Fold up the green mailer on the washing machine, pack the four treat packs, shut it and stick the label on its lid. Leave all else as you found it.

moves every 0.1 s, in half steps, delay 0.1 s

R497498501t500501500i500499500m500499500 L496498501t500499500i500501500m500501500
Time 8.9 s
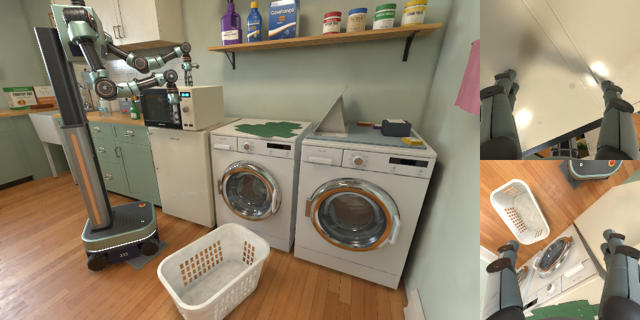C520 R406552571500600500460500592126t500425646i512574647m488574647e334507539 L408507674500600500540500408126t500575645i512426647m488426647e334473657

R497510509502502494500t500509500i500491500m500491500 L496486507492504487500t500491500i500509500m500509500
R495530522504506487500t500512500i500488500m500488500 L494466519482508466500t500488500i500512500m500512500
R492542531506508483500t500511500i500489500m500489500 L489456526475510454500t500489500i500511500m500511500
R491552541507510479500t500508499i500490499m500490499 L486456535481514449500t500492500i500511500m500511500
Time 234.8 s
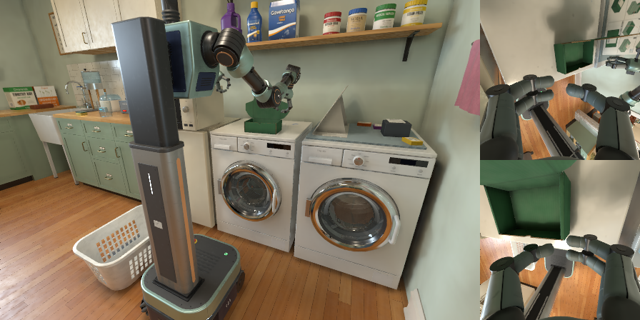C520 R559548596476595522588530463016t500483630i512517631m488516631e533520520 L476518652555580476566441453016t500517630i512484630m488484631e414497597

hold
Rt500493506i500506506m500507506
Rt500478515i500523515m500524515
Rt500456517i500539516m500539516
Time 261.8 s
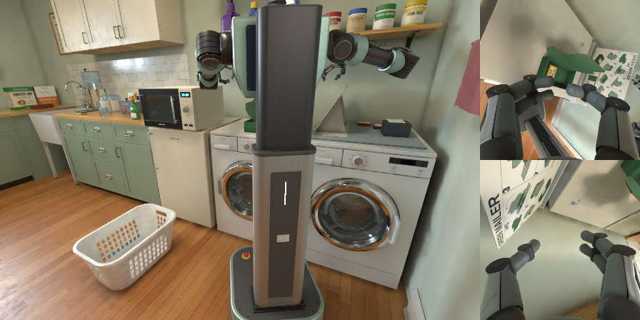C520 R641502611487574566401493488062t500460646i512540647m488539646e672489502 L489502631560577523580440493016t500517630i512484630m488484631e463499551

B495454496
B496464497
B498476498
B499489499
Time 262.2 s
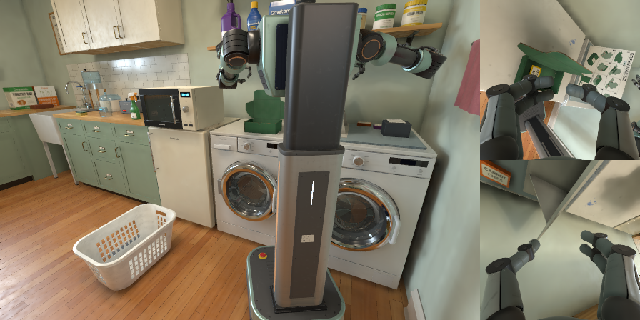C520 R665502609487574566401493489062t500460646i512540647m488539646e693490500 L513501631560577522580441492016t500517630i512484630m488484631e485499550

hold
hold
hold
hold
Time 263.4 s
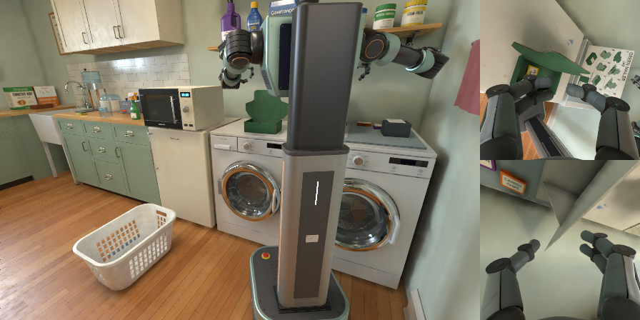C520 R674505608495578562400496497062t500460646i512540647m488539646e696491501 L514502631560577522580440492016t500517630i512484630m488484631e488499551

R597558480468532500500
R583572490471526505500
R571586503476520509500
R561594514482518511500
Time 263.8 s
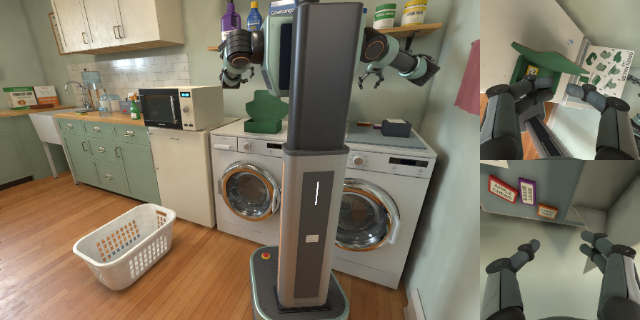C520 R695518604506590542402497520062t500460646i512540647m488539646e692498507 L515502631560577522580440492016t500517630i512484630m488484631e488499551

R558604511484518509500
R552602501484518503500
R549600487483520501500
R545590479482518498500
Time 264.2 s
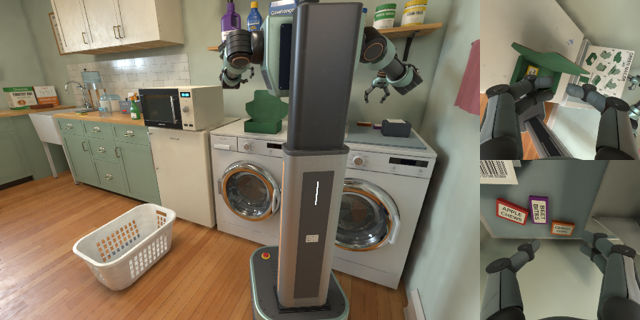C520 R708540606504596529406494533062t500460646i512540647m488539646e684507515 L515502631560577522580440492016t500517630i512484630m488484631e488499551

R536570474484516497500
R525554477489512496500
R511528485492506497500
R503506492
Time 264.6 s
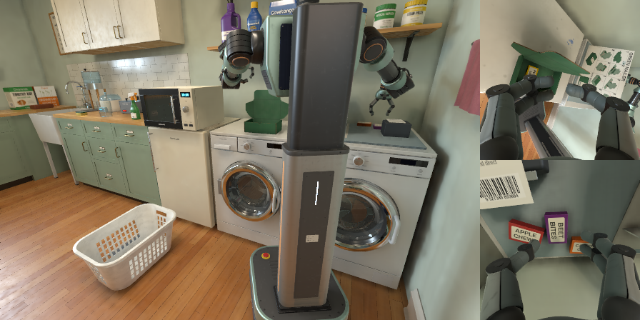C520 R717557601507598517410499544062t500460646i512540647m488539646e680511519 L515502631560577522580440492016t500517630i512484630m488484631e488499551

hold
hold
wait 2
R498494499
hold
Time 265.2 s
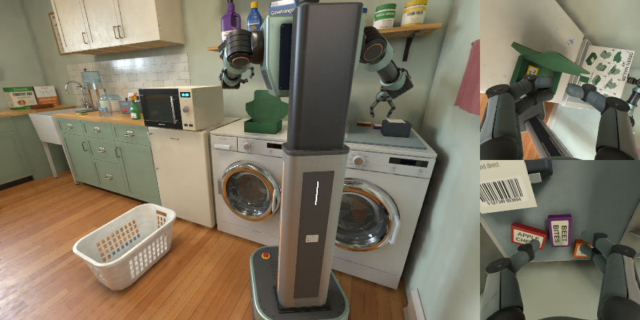C520 R718558600508599515411500545062t500460646i512540647m488539646e680511519 L515502631560577522580440492016t500517630i512484630m488484631e488499551

hold
hold
R497532497
R497564497
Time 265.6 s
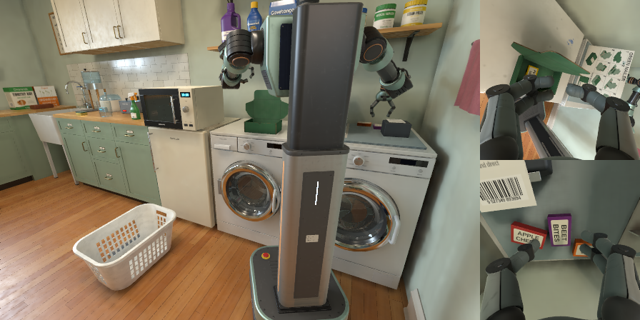C520 R718558601508598515411500545062t500460646i512540647m488539646e680511520 L515502631560577522580440492016t500517630i512484630m488484631e488499551

R496562499
R498542499
R497536497
R497532495
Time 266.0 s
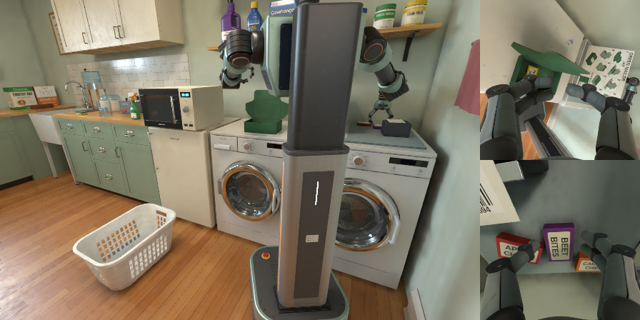C520 R717572601508599515411500545062t500460646i512540647m488539646e677514520 L515502631560577522580440492016t500517630i512484630m488484631e488499551

R499518497
R499504497
hold
Rt500504500i500496500m500496500
Rt500512500i500488500m500488500
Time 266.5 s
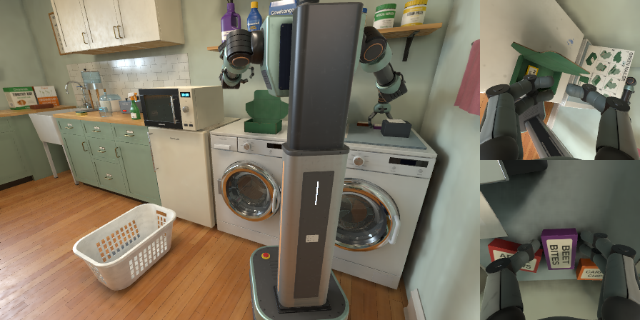C520 R717576601508599515411500545062t500460646i512540647m488539646e676515521 L515502631560577522580440492016t500517630i512484630m488484631e488499551

Rt500512500i500488500m500488500
Rt500512500i500488500m500488500
Rt500502499i500499499m500499499
Rt500507498i500496499m500497499
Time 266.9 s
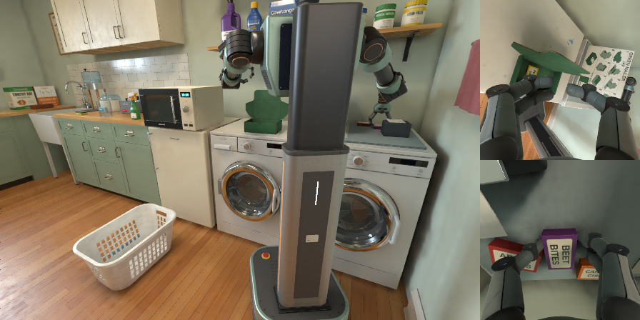C520 R717575601508599515411500545048t500467646i512532647m488532647e676515521 L515502631560577522580440492016t500517630i512484630m488484631e488499551

Rt500511497i500493498m500494498
Rt500512497i500492498m500492498
Rt500512497i500490498m500490498
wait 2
R497474497
R495450496
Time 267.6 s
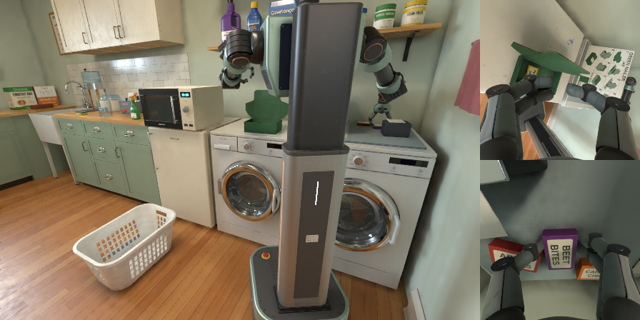C520 R717576601508599515411500545046t500468645i512532647m488532646e676515521 L515502631560577522580440492016t500517630i512484630m488484631e488499551

R489428494503500499500
R478412491504500499500
R456404485506496500500
R436404483508494501500
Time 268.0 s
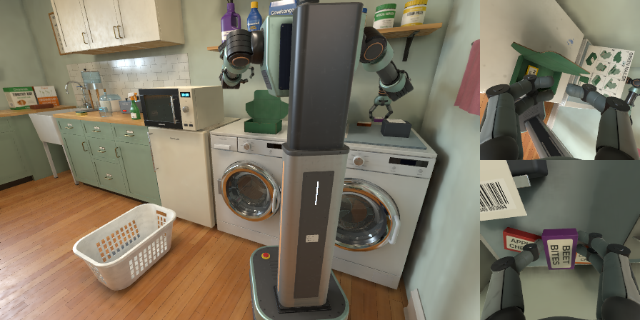C520 R715561600509598517411500545046t500468645i512532647m488532646e680513517 L515502631560577522580440492016t500517630i512484630m488484631e488499551

R425402479510492501500
R423406479512492502500
R421406478513492500500
R421406478513492500500
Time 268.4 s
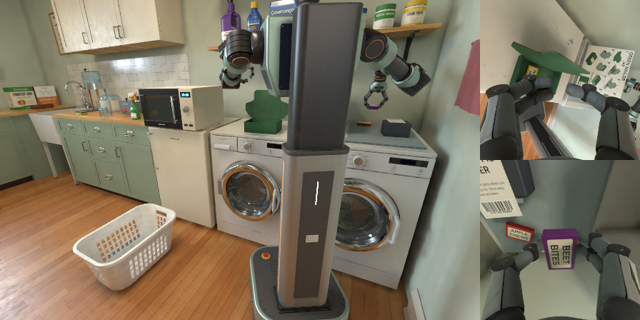C520 R700541597508597525408497540046t500468645i512532647m488532646e689506506 L515502631560577522580440492016t500517630i512484630m488484631e488499551

R420404480512492502500
R422406480510492501500
R422404480512492502500
R425408479512492502500
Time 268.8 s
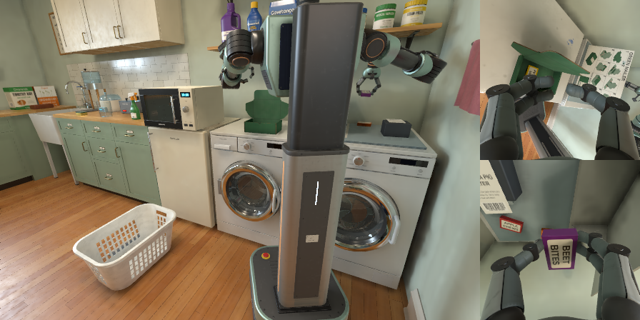C520 R683521593507594533406495534046t500468645i512532647m488532646e695494501 L515502631560577522580440492016t500517630i512484630m488484631e488499551

R431414479510492501500
R441428482508494501500
R466458489
R489486494502500501500
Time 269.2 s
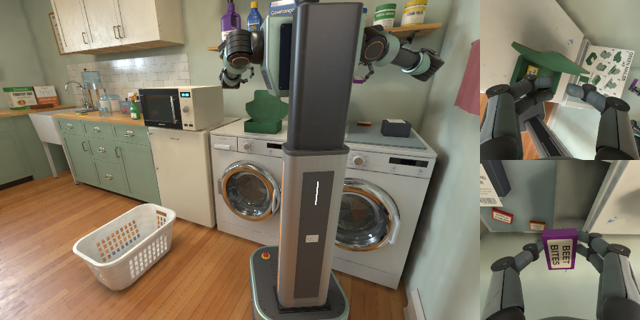C520 R668503590504591541404492528046t500468645i512532647m488532646e694493505 L515502631560577522580440492016t500517630i512484630m488484631e488499551

hold
hold
R499498496
hold
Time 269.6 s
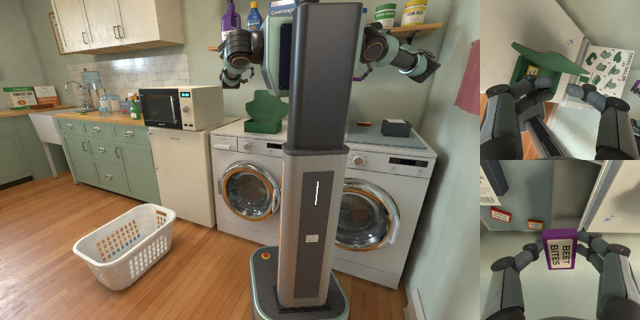C520 R667501589504591541405491528046t500468645i512532647m488532646e693494506 L515502631560577522580440492016t500517630i512484630m488484631e488499551

B500503499
B499511497
B498522495
B497534493
